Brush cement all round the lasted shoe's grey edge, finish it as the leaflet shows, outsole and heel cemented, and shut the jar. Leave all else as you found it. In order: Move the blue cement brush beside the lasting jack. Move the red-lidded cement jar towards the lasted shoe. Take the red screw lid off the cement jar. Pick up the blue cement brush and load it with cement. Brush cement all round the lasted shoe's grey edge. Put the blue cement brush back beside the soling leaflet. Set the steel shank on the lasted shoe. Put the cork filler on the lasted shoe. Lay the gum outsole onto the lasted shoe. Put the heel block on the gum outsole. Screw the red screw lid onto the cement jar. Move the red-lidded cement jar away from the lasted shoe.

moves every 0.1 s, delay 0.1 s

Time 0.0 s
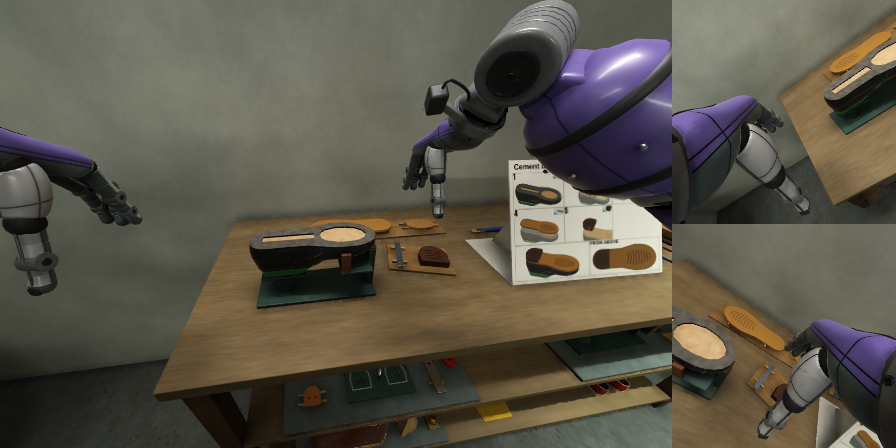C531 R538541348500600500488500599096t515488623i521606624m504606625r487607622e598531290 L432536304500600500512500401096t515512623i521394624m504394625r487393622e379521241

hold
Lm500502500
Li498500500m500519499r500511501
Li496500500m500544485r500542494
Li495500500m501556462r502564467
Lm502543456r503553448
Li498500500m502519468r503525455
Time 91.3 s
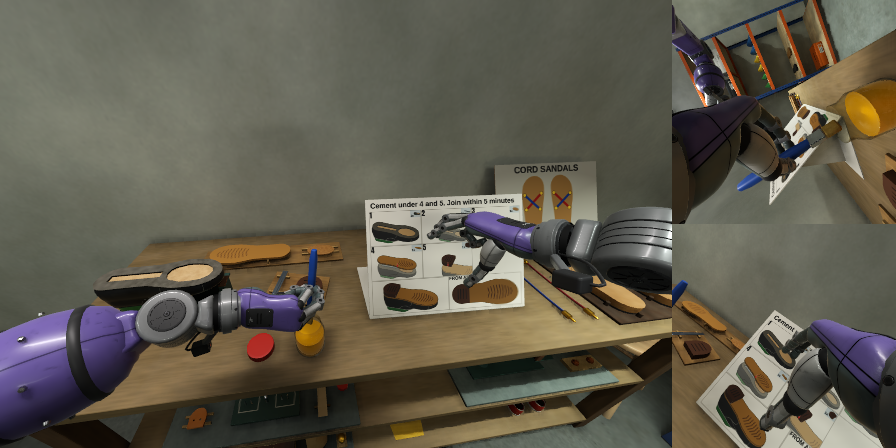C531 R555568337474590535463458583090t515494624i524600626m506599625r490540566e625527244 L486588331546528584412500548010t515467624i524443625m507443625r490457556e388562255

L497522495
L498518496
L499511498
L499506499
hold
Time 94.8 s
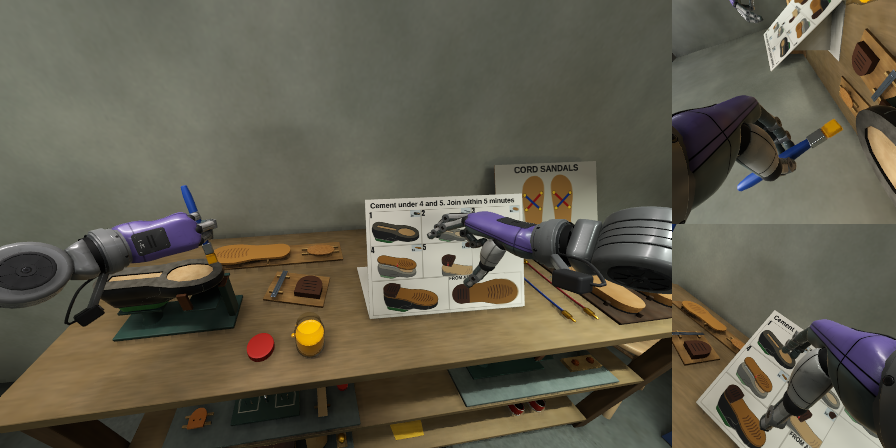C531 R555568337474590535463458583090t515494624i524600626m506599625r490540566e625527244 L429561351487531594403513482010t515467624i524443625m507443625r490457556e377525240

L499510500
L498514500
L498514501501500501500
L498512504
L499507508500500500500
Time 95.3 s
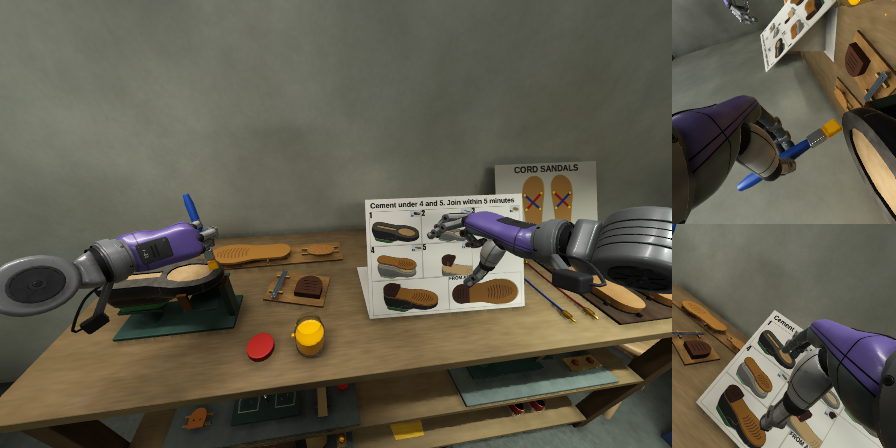C531 R555568337474590535463458583090t515494624i524600626m506599625r490540566e625527244 L428566351486531594403513482010t515467624i524443625m507443625r490457556e377529240

L497504511
L495501513
L491500514
L487500513t503480494i498510497m498511495
L484501509
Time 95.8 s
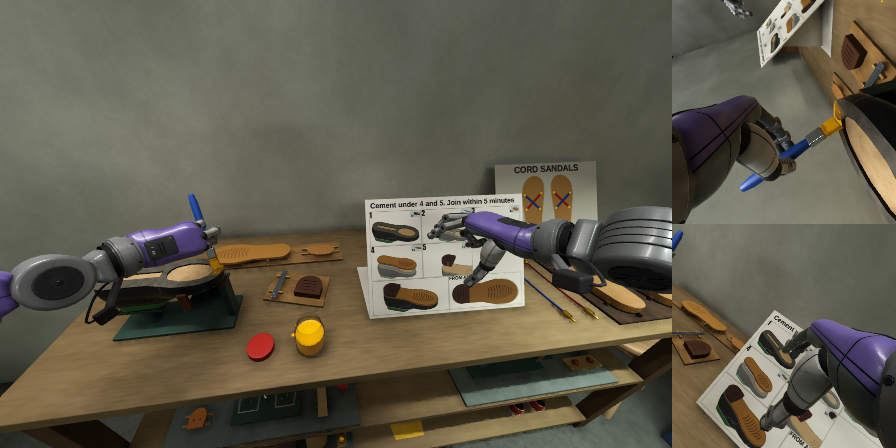C531 R555568337474590535464458583090t515494624i524600626m506599625r490540566e625527244 L426568357486531594403513482010t515467624i524443625m507443625r490457556e378533244

L483500507
L481499507t502479493m500509496
L475500505500500500500e502487502
L470500502e499493497
L467501498e498497492
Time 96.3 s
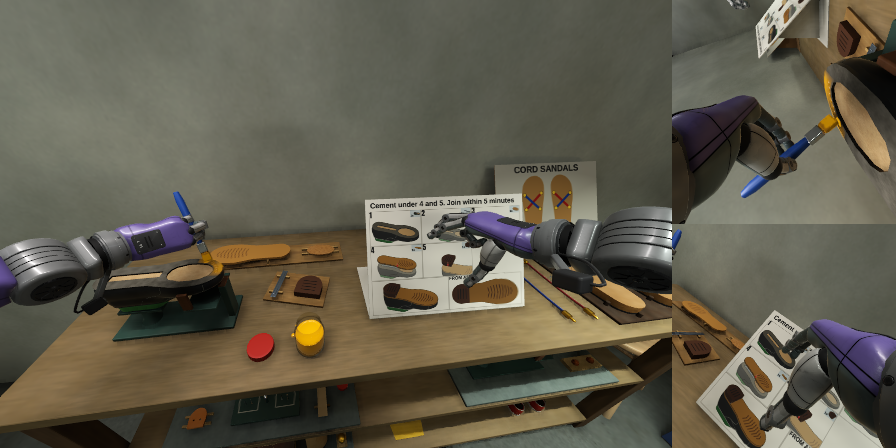C531 R555568337474590535464458583090t515494624i524600626m506599625r490540566e625527244 L417568361486531594403513482010t516468625i524442626m506444625r490457556e379528246

L469501494e497499491
L469500491e495502486
L469500489e495504485
L470501489e495505486
L471500491t499479493i498512496e496505489
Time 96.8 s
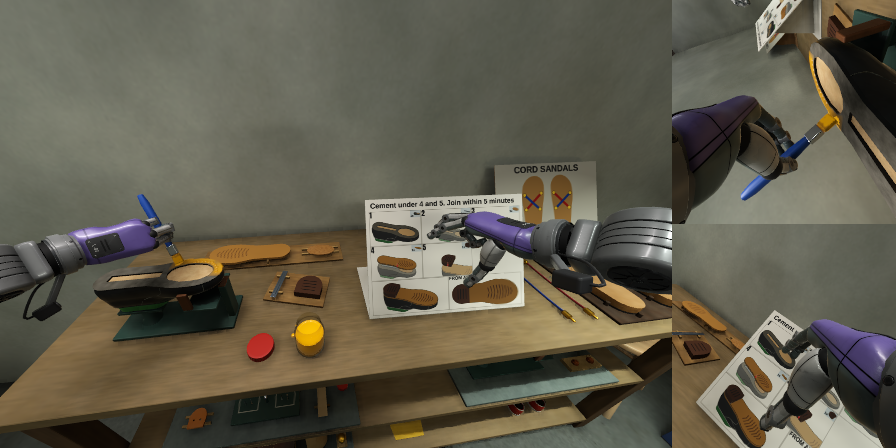C531 R555568337474590535464458583090t515494624i524600626m506599625r490540566e625527244 L400568357486531594403513481010t517468625i524442626m506444625r490457556e377528240

L470500494e497505492
Re500501501 L467500495e498507494
L467500495e499508497
L466500495e500507498
L468501494
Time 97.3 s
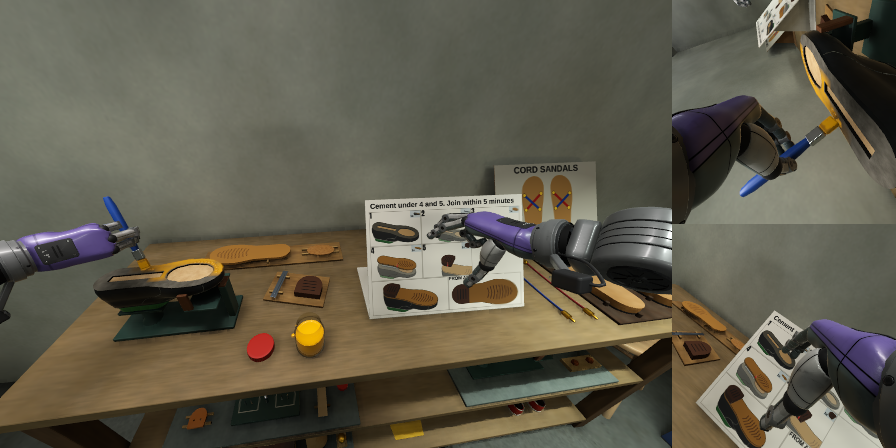C531 R555568337474590535464458583090t515494624i524600626m506599625r490540566e625527244 L384568354486531594403513481010t515468625i524443626m506444625r490457556e376531236

L470500492
L475500486
L482499482
L491497482
L500494487500501503500
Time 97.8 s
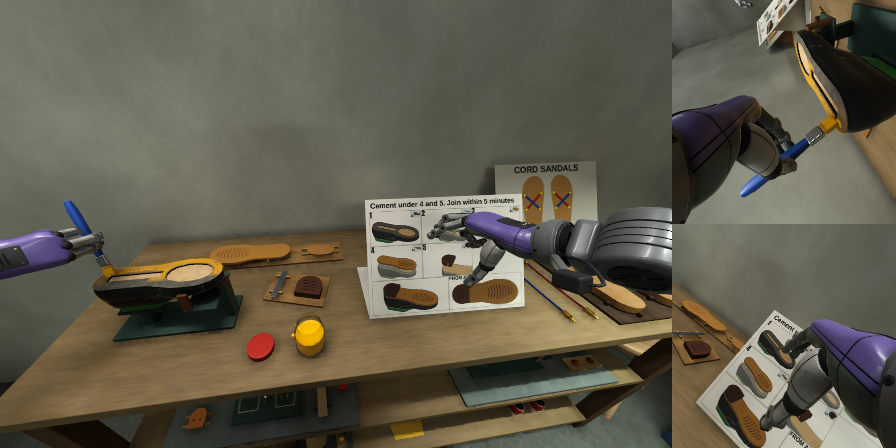C531 R555568337474590535464458583090t515494624i524600626m506599625r490540566e625527244 L370568347486531594403513481010t515468625i524443626m506444625r490457556e375533233

L508492494499503510500
L514492500497506518500
L519496502495509528500
L523501503494512535500
L524505502494513538500e500493504
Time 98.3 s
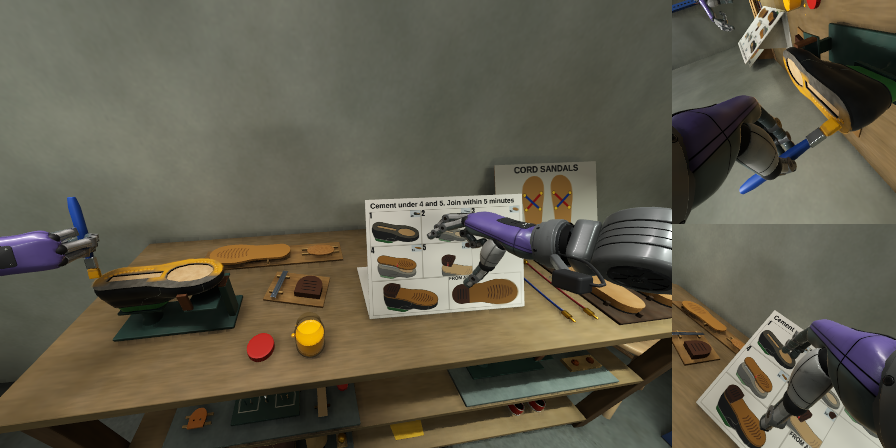C531 R555568337474590535463458583090t515494624i524600626m506599625r490540566e625527244 L374565344486531594401488489010t515468625i524443626m506444625r490457556e375531228

L523509501495512537500e500496505
L517510500496509531500e501496505
L512507500497507523500e501495505
L506504500498504513500
hold
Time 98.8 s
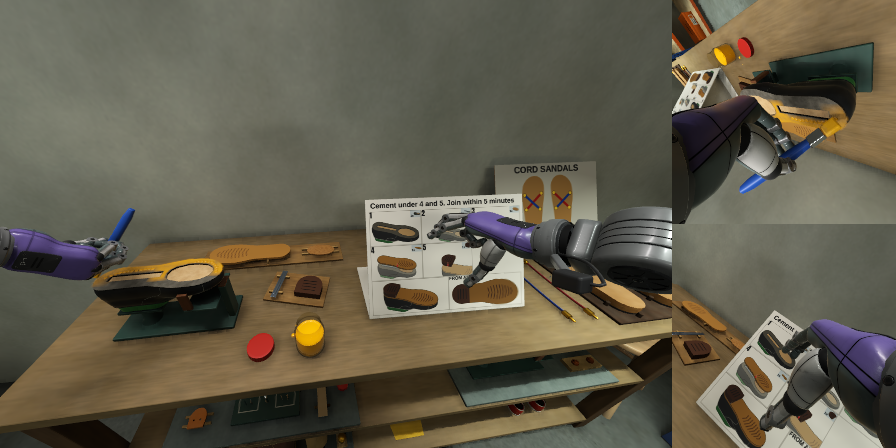C531 R555568337474590535463458583090t515494624i524600626m506599625r490540566e625527244 L384569345486530594424435509010t515468625i524443626m506444625r490457556e375528231

hold
L499501499499500499500
L499503499
L500506500
L500509500
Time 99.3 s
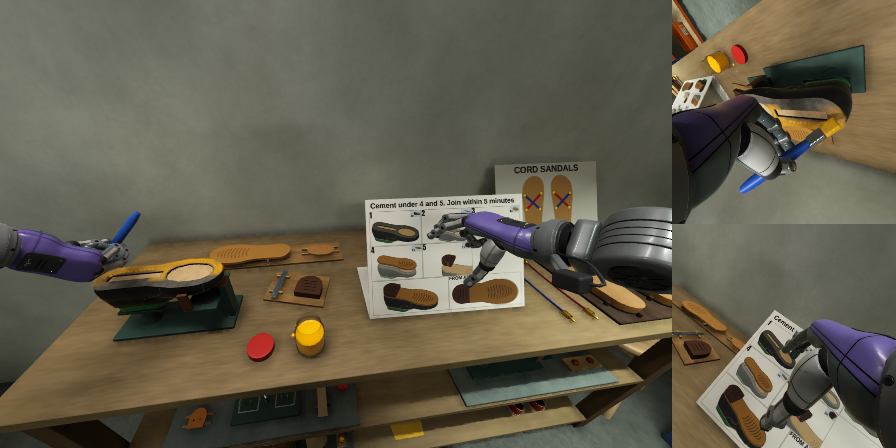C531 R555568337474590535464458583090t515494624i524600626m506599625r490540566e625527244 L385570345486531594427433511010t515468625i524443626m506444625r490457556e375528231

L499509501499500499500
L498507505
L499504510
L503502514
L508501515
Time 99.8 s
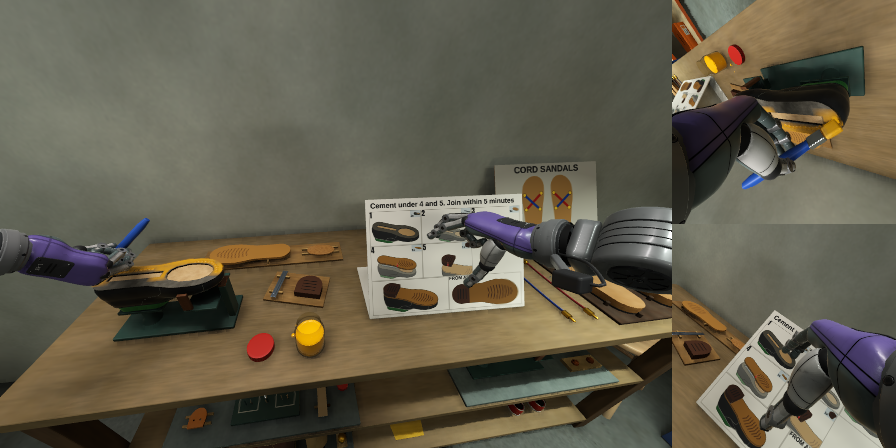C531 R555568337474590535463458583090t515494624i524600626m506599625r490540566e625527244 L384573347486532594426433512010t513468625i523444626m506443626r490457556e376528234

L515500514
L521499511
L525500507
L526500505
L526500504
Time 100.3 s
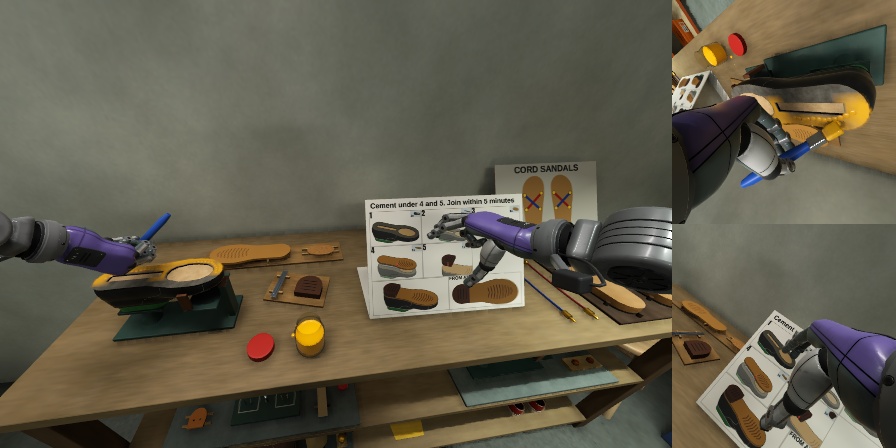C531 R555568337474590535463458583090t515494624i524600626m506599625r490540566e625527244 L393574353486532594426433512010t513468625i523444626m506443626r490457556e378526241

L526500504
L526500504
L526500504e503499509
L526500505
L525501506t504479493i499509496
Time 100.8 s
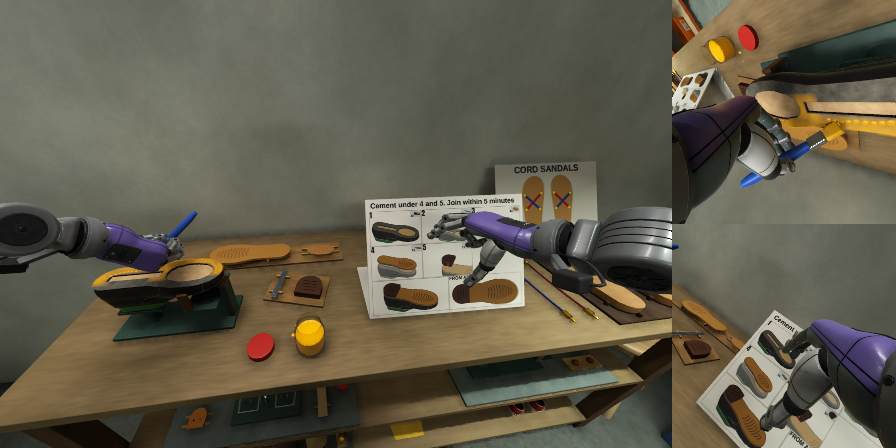C531 R555568337474590535463458583090t515494624i524600626m506599625r490540566e625527244 L406574355486532594426433512010t513468625i523444626m506443626r490457556e379523245

L526500508
L525500509
L525500509
L524500508
L525500506
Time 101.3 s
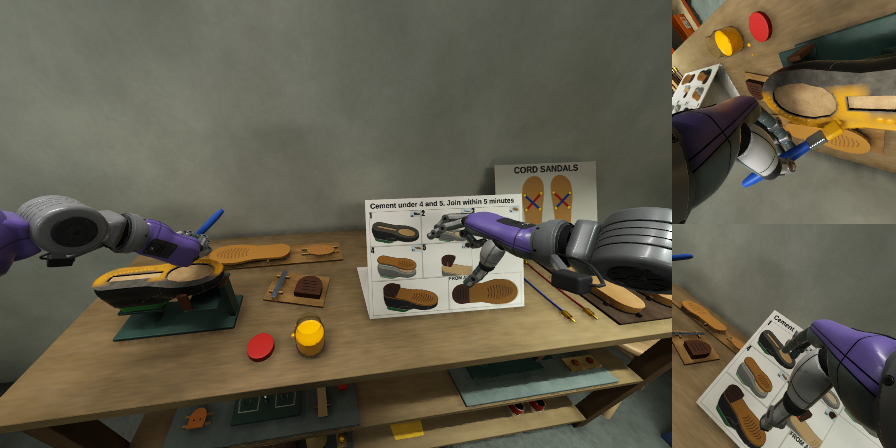C531 R555568337474590535464458583090t515494624i524600626m506599625r490540566e625527244 L420574359486532594426433512010t514468625i525444625m506443626r490457556e383520253

L525501504
L526500502e506502511
L525500499e504506509
L523500496t505479493
L523500493
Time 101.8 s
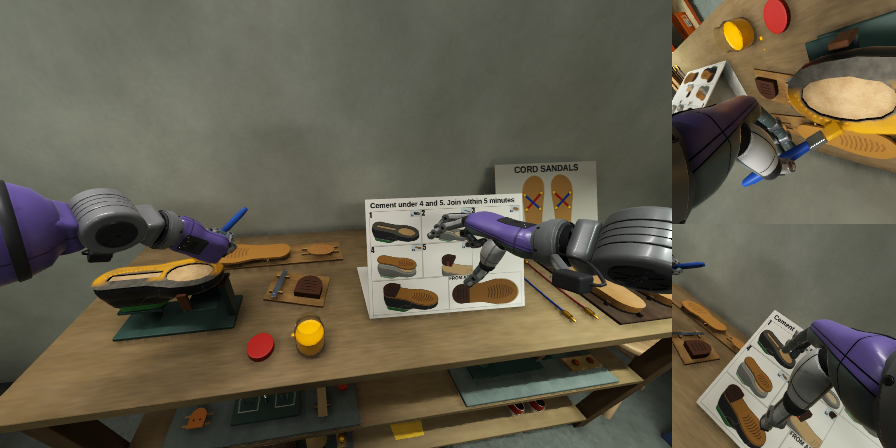C531 R555568337474590535464458583090t515494624i524600626m506599625r490540566e625527244 L433574361486532594426433512010t514468625i525444625m506443626r490457556e387520260

L522501490
L520500487
L514500485
L508499484
L504494487
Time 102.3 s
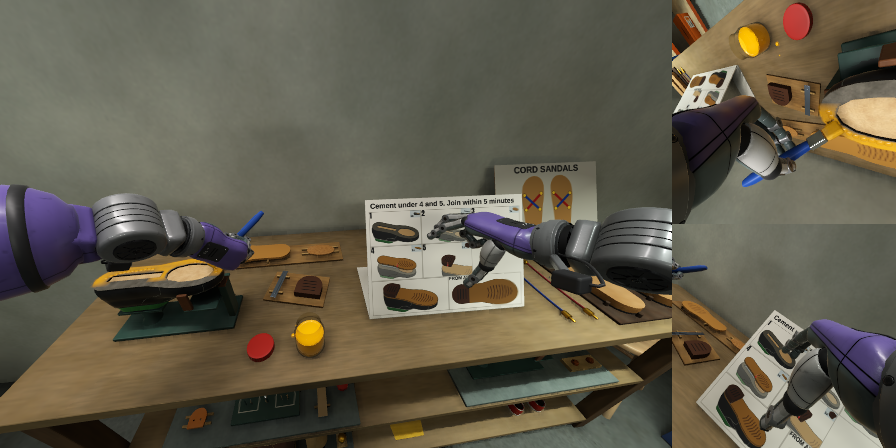C531 R555568337474590535464458583090t515494624i524600626m506599625r490540566e625527244 L443574356486532594427433512010t514468625i525444625m506443626r490457556e388520261

L501489492
L500486496
L500486499e500492497
L500490500e501491498
Le501497500
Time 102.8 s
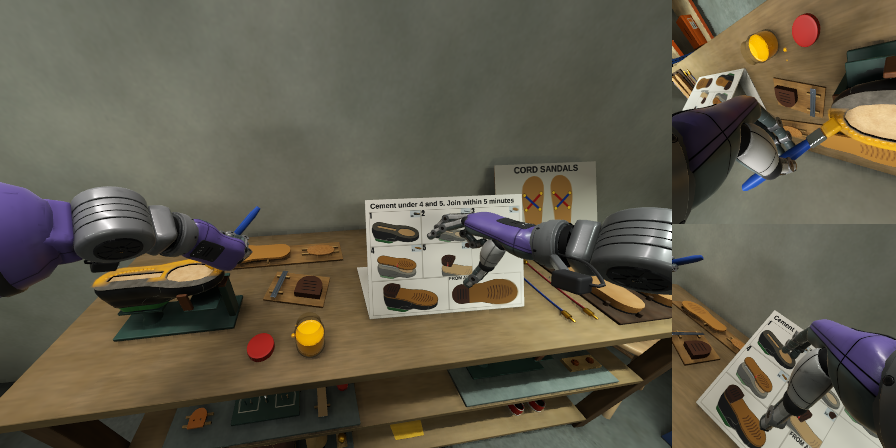C531 R555568337474590535463458583090t515494624i524600626m506599625r490540566e625527244 L444569352486532594426433512010t515468625i525443625m506443626r490457556e386519258

hold
hold
L491499504502502494500
L483498507503503487500
L474497509503504481500
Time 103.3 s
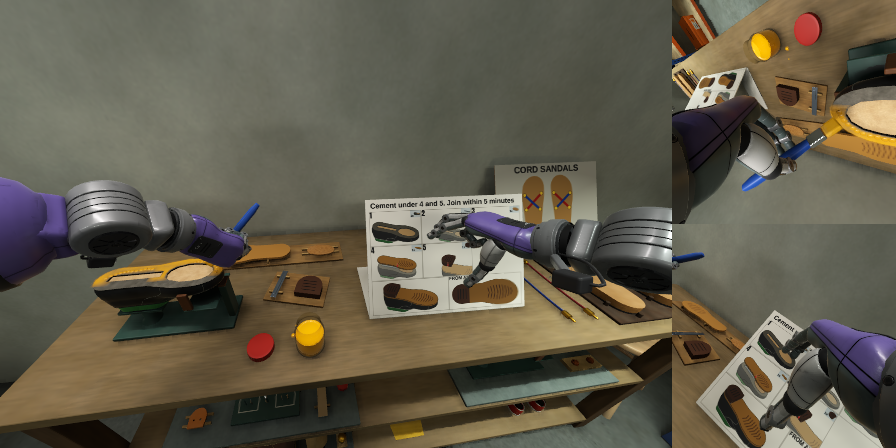C531 R555568337474590535464458583090t515494624i524600626m506599625r490540566e625527244 L443568352488532594425435512010t515468625i525443625m506443625r490457556e385519257

Re500499500 L471496511504504478500e486530480
L469495513505504478500e489544484
L467496513505504477500e492544486
L470497512505504478500
L478499509505504483500
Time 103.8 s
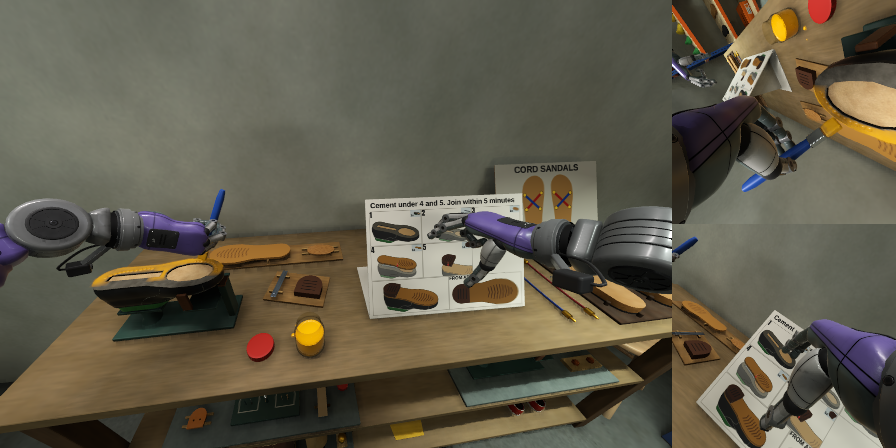C531 R555568337474590535464458583090t515494624i524600626m506599625r490540566e625527244 L429565358506527596407467515010t515468625i525443625m506443625r490457556e379534248

L487504506504503489500
L495507502
L497509500
L492507499500500500500
L484504498
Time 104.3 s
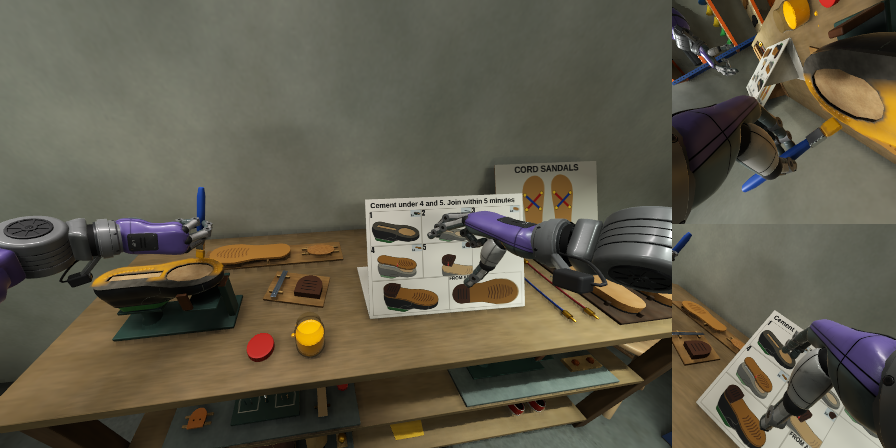C531 R555568337474590535463458583090t515494624i524600626m506599625r490540566e625527244 L422567361514520597403483517010t516468625i525443625m506443625r490457556e380543247

L478502497
L476503494
L475503493t500478492i497512496m500506497
L476503491
L475503491
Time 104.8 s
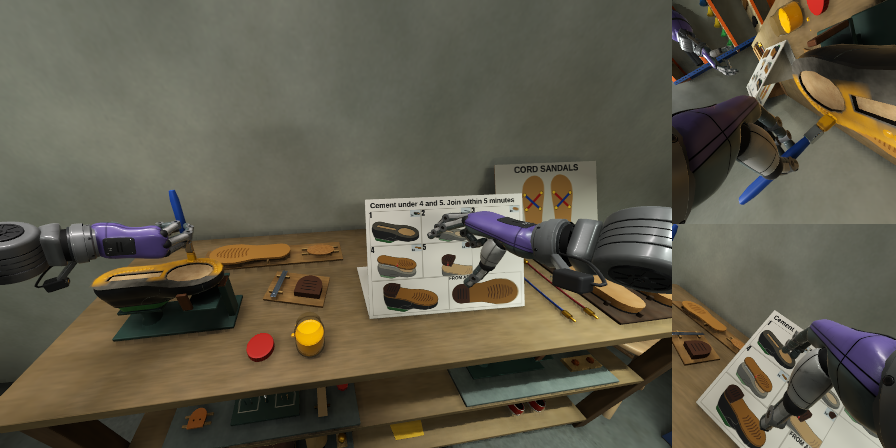C531 R555568337474590535464458583090t515494624i524600626m506599625r490540566e625527244 L412567359514520597403483517010t518468625i525442626m506446624r490457556e379544245

L474503491
L473503492
L476501494
L482495496
L490489498
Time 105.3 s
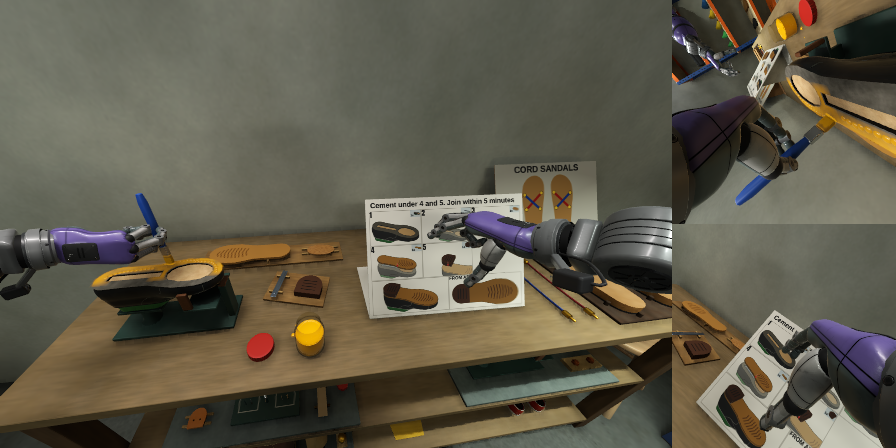C531 R555568337474590535464458583090t515494624i524600626m506599625r490540566e625527244 L400567355514520597403483517010t517468625i524442626m506445625r490457556e378543241

L496485499
L499487500
L500493500
hold
hold
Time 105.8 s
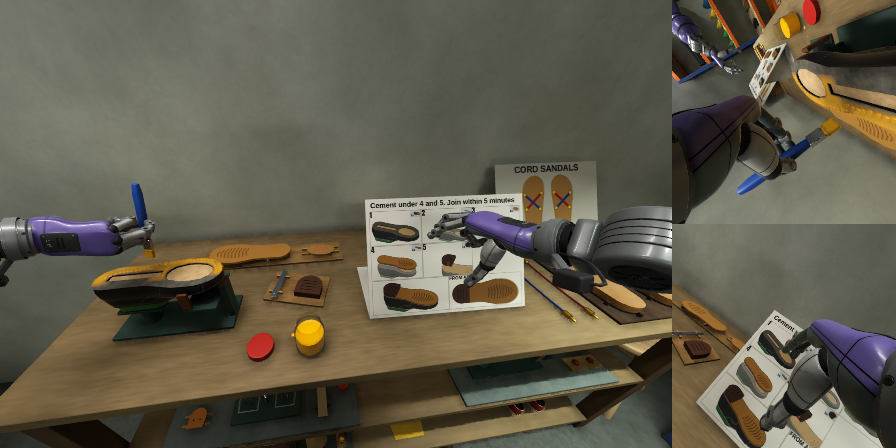C531 R555568337474590535464458583090t515494624i524600626m506599625r490540566e625527244 L397562354514520597403483517010t515467625i524442626m506443625r490457556e377541241

L500506498
L500511496
L501514496
L504513498
L511509501
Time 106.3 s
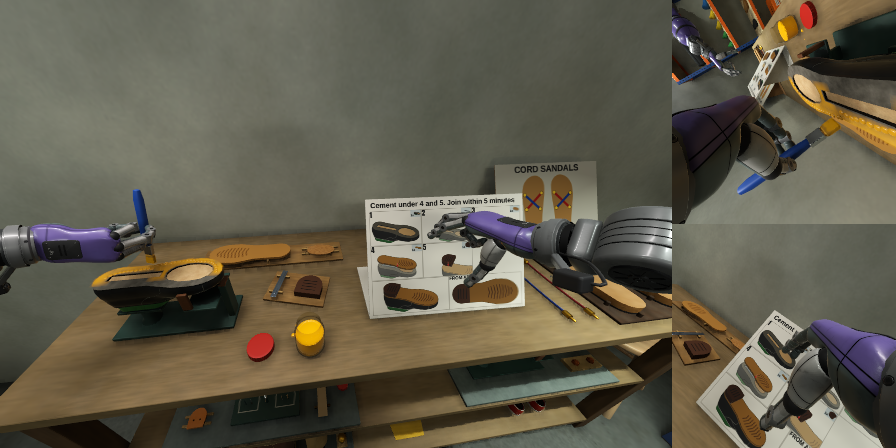C531 R555568337474590535463458583090t515494624i524600626m506599625r490540566e625527244 L397566353514520597403483517010t515467625i524442626m506443625r490457556e377542240

L518503504
L525502507
L527501509e502497508
L527500510e503498510
L523497509
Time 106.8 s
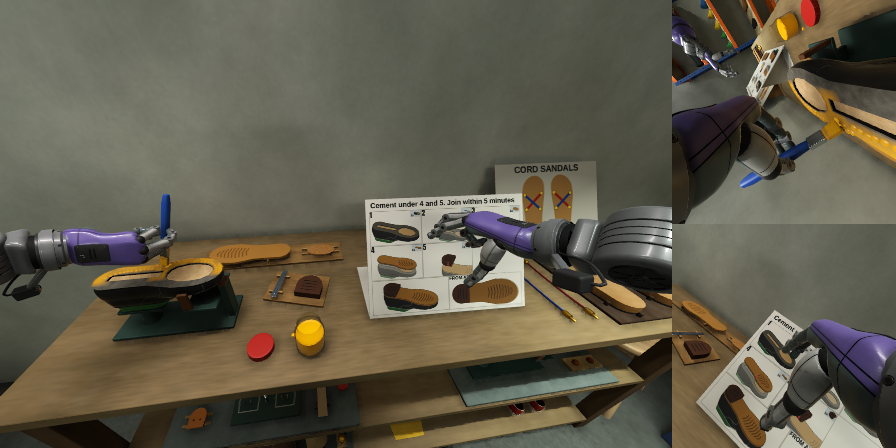C531 R555568337474590535463458583090t515494624i524600626m506599625r490540566e625527244 L407568355514520597403483517009t513467625i524443626m507442626r490457556e378543241

L522491506
L522483502500502499500
L533480493500506498500
L547484483500511496500
L558487476501515495500
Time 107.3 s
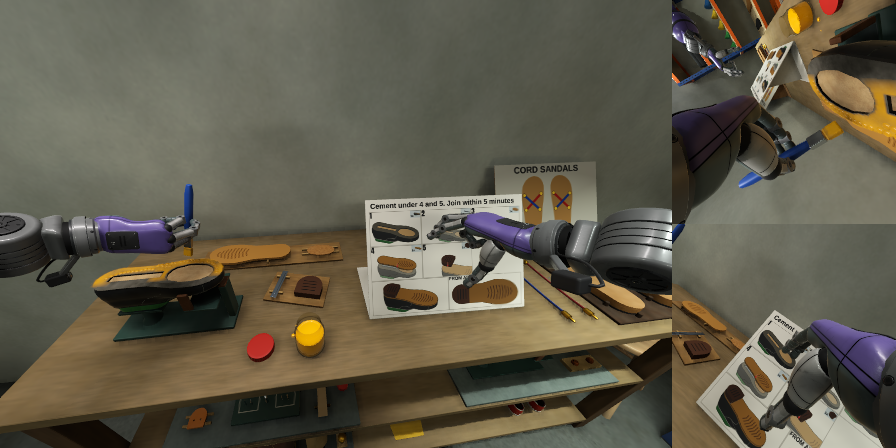C531 R555568337474590535463458583090t515494624i524600626m506599625r490540566e625527244 L420563357517520596403484521010t514467625i524443626m507442626r490457556e379542244

L564491472501517494500
L568499471501519494500
L568510471501520494500t505480493i497511495m499510495e507512515
L567522472501520493500e510518519
L561530475501519493500
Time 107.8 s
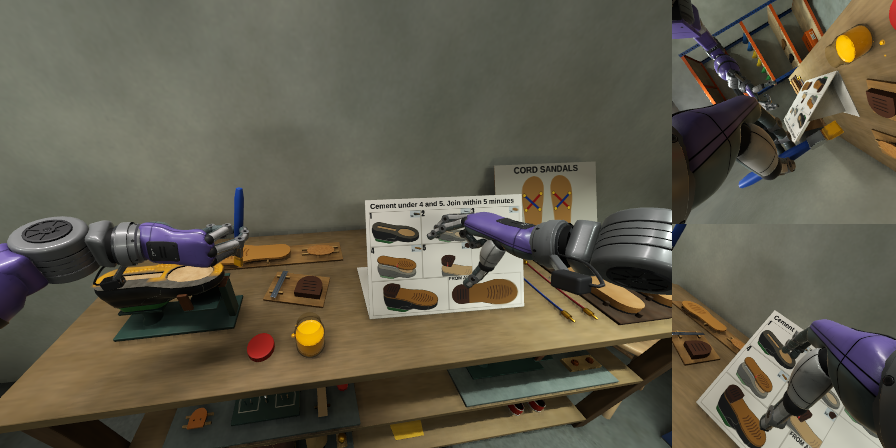C531 R555568337474590535464458583090t515494624i524600626m506599625r490540566e625527244 L455561343547516587413493549010t514467625i524443626m506442626r490457556e380545248

L559535476501518494500
L552534478500516495500
L537529484500511496500
L518522492500506498500i498512495m499508496
L506512497
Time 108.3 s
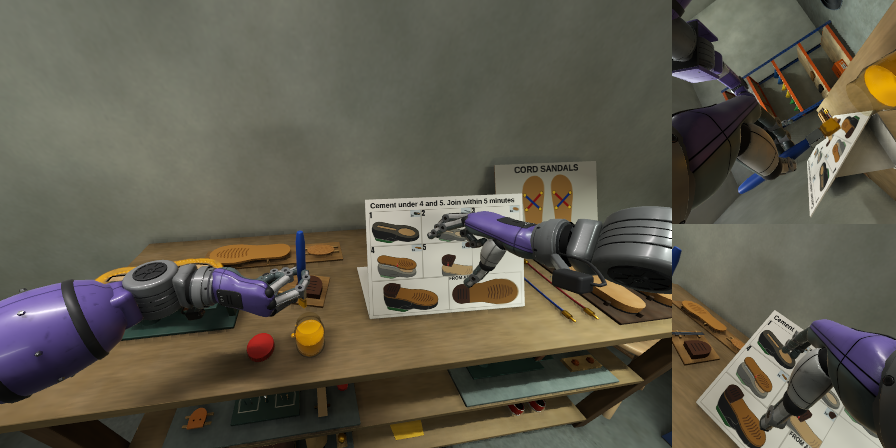C531 R555568337474590535464458583090t515494624i524600626m506599625r490540566e625527244 L483576330571509570430500571010t515468625i524443626m506443625r490457556e388558257

L501504499
hold
hold
L500504500
L500508500
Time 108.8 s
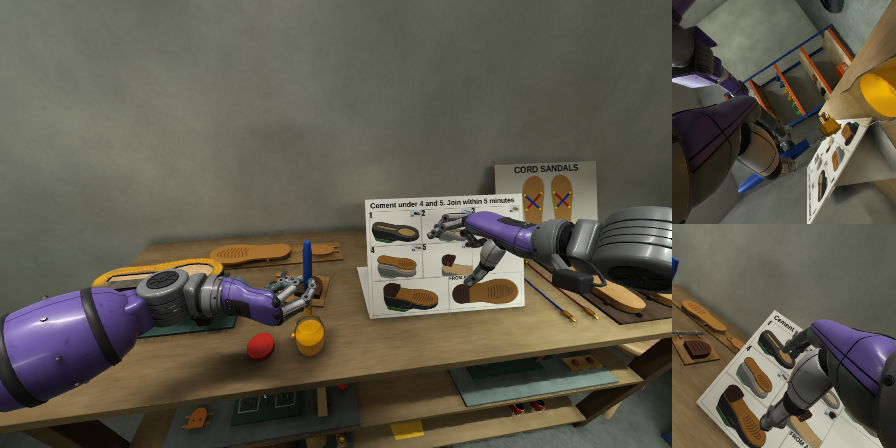C531 R555568337474590535464458583090t515494624i524600626m506599625r490540566e625527244 L485579329572509568431500573010t515468625i524443625m505443625r490457556e389560258

L500514499
L500518499
L500524499
L500527499
L500527498t503479492m500507497
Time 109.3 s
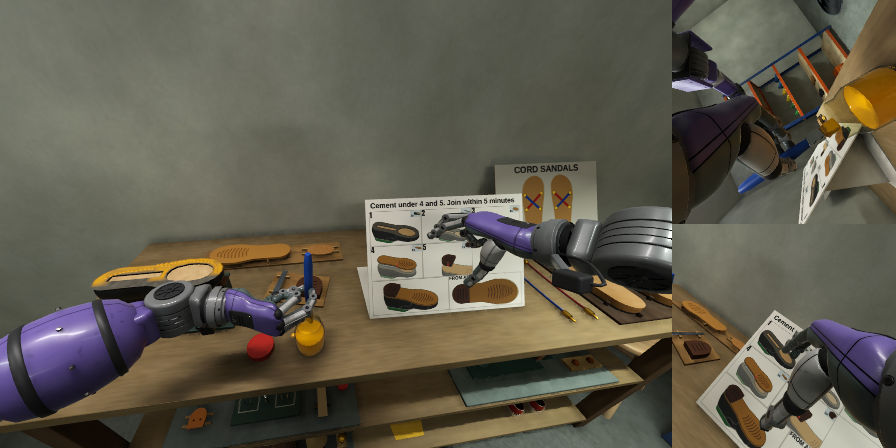C531 R555568337474590535464458583090t515494624i524600626m506599625r490540566e625527244 L485587329573509568431500573010t515468625i524443625m505443625r490457556e391564258

L500522498
L500515499
L500510500500500501500
L500505500
hold
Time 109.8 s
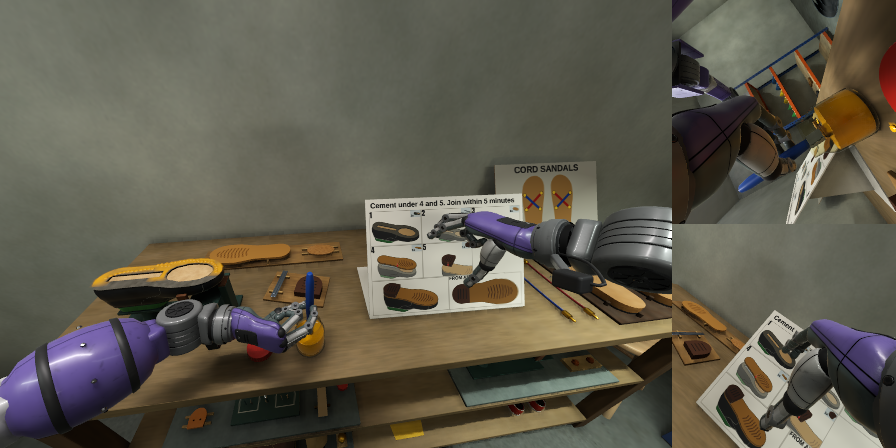C531 R555568337474590535463458583090t515494624i524600626m506599625r490540566e625527244 L485597329572509568431500573010t515468624i524443625m506443625r490457556e393569257

hold
L500499500
L500497500
L500493500
L501487501
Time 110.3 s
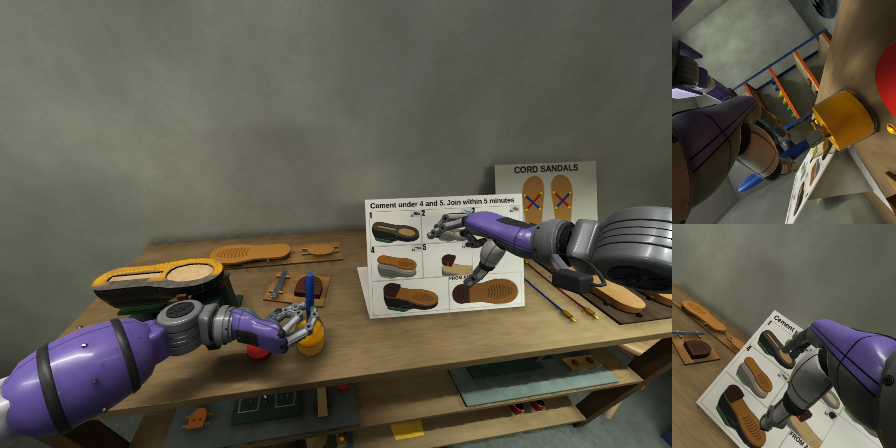C531 R555568337474590535464458583090t515494624i524600626m506599625r490540566e625527244 L485597328573509568431500573010t515468624i524443625m506443625r490457556e393569257

L501481501
L502475502
L502471502e494484503
L502473502e495484503
L501478501
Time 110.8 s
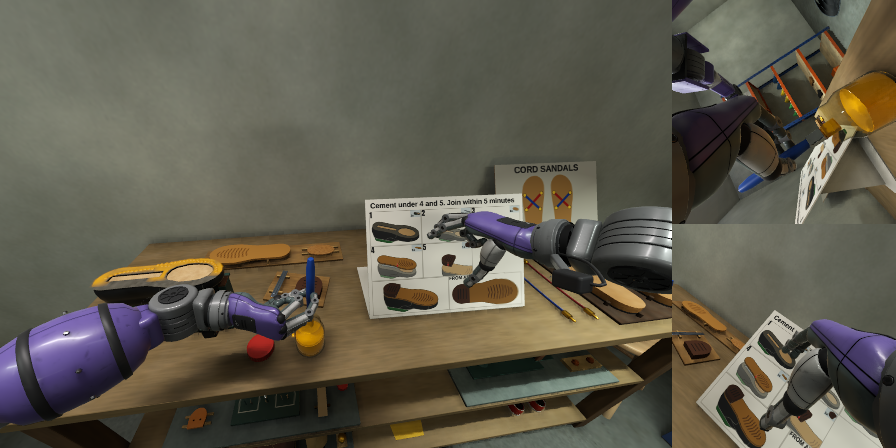C531 R555568337474590535463458583090t515494624i524600626m506599625r490540566e625527244 L486587329572509568431500573010t515468624i524443625m506443625r490457556e391564258

L501485501
L500490501
hold
L500498500
hold
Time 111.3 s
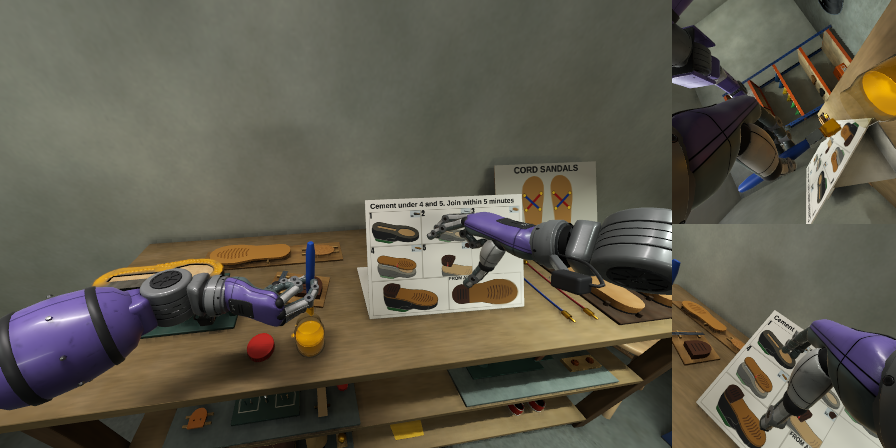C531 R555568337474590535464458583090t515494624i524600626m506599625r490540566e625527244 L486580330572509568431500573010t515468624i524443625m506443625r490457556e390560259

hold
L495498502500498500500
L487495506499495500500
L475491511498491500500
L465488516497488500500
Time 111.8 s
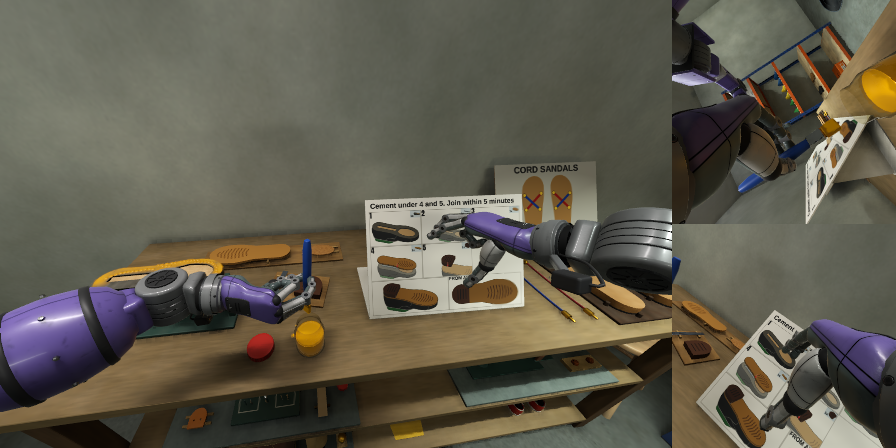C531 R555568337474590535464458583090t515494624i524600626m506599625r490540566e625527244 L484579331570510571429500571010t515468624i524443625m506443625r490457556e389559257

L456485520497486500500
L452483522496484501500
L451483522496483501500
L454484521497484500500
L453484522497484500500
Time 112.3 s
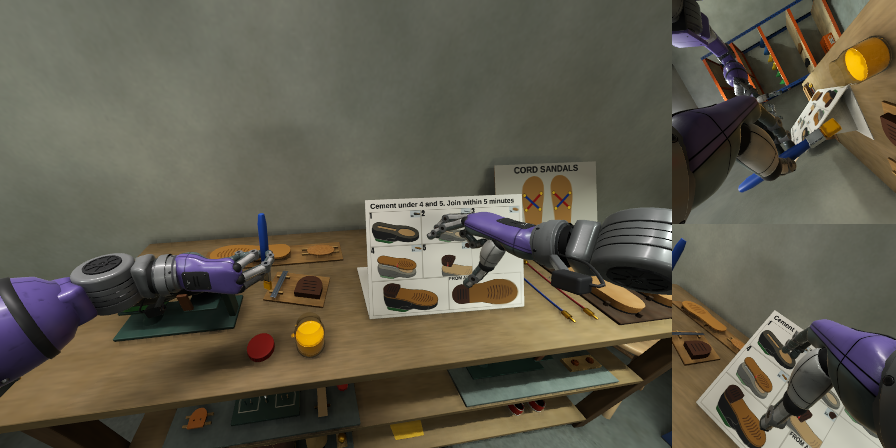C531 R555568337474590535463458583090t515494624i524600626m506599625r490540566e625527244 L461571342550515585413503550010t515468624i524443625m506443625r490457556e382552249

L450483523496483501500
L453483522496484501500
L461486519497486500500
L470489515498489500500
L481494509498493501500
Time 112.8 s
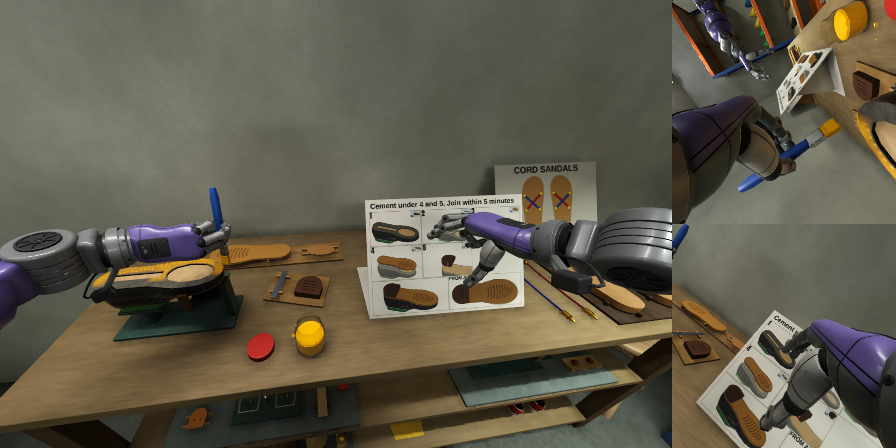C531 R555568337474590535464458583090t515494624i524600626m506599625r490540566e625527244 L436563353524521595403505524010t515468624i524443625m506443625r490457556e379546245

L491497504
L498499501500499500500
Li497513495m500507497
hold
L500500500
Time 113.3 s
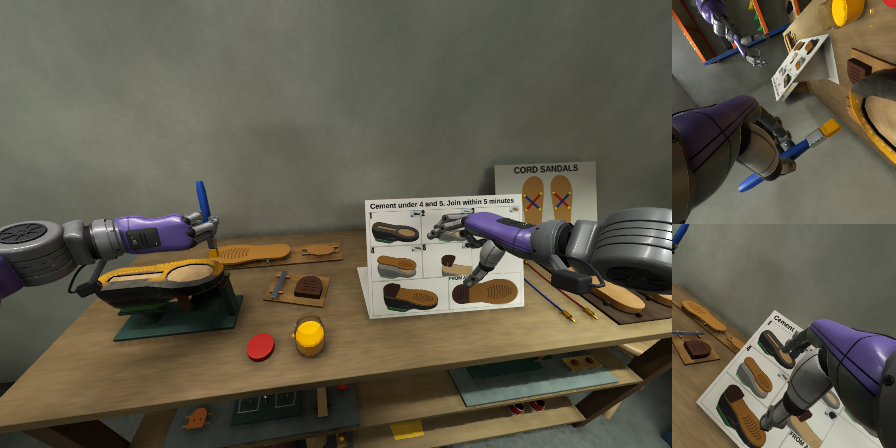C531 R555568337474590535464458583090t515494624i524600626m506599625r490540566e625527244 L431561355518523596402505518010t515468624i524443625m506443625r490457556e379544244

L500504500
L500508500
L501512500
L501514499
L501513496
